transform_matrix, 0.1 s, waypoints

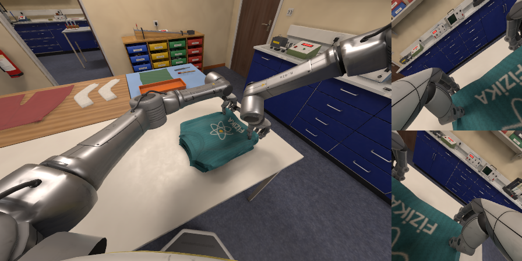R 600 -237 891, 0 0 -100, 54 -84 0, 29, tips 15 28 134, 27 73 136, 6 74 136, -12 75 133. L 780 -124 890, 0 0 -100, -53 85 0, 32, tips 15 -28 134, 27 -74 137, 7 -78 137, -12 -75 133. Base. Head 6 46. Camera 138 7 1380, 69 7 -72, 10 -100 0
right matrix: 0.845 0.535 -0.001 0.600 0.535 -0.845 0.003 -0.237 0.001 -0.003 -1.000 0.891; gripper: 0.029; thumb: 0.015 0.028 0.134; index: 0.027 0.073 0.136; middle: 0.006 0.074 0.136; ring: -0.012 0.075 0.133
left matrix: -0.846 -0.532 -0.004 0.780 -0.532 0.846 -0.002 -0.124 0.005 0.000 -1.000 0.890; gripper: 0.032; thumb: 0.015 -0.028 0.134; index: 0.027 -0.074 0.137; middle: 0.007 -0.078 0.137; ring: -0.012 -0.075 0.133
base: 0.000 0.000 0.000
head: 0.098 0.800

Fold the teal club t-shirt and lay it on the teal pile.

right matrix: 0.852 0.524 -0.006 0.600 0.524 -0.852 0.005 -0.236 -0.002 -0.007 -1.000 0.892; gripper: 0.057; thumb: 0.013 0.014 0.134; index: 0.025 0.087 0.135; middle: 0.006 0.087 0.135; ring: -0.012 0.086 0.131
left matrix: -0.851 -0.525 0.001 0.780 -0.525 0.851 -0.002 -0.124 0.000 -0.003 -1.000 0.892; gripper: 0.057; thumb: 0.013 -0.014 0.134; index: 0.025 -0.087 0.135; middle: 0.006 -0.087 0.134; ring: -0.012 -0.086 0.132
head: 0.090 0.800
